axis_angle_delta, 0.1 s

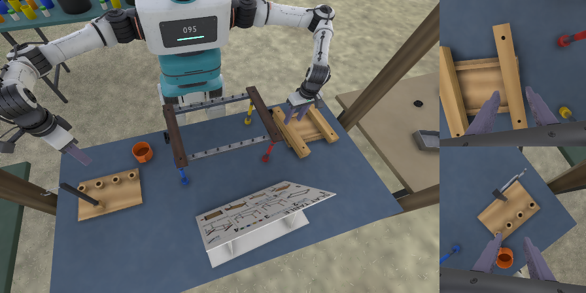R 474 -433 253, -1 0 -100, -74 -68 1, 46. L 405 397 109, 0 0 -100, 9 -100 0, 56. Base. Camera 880 -90 854, -48 15 -86, 25 97 3

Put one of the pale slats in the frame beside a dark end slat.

right position: 0.0 0.0 0.0
left position: 0.1 0.0 -0.7; rotation: 0.00 0.00 1.00 0.5
base: 0.0 0.0 0.0
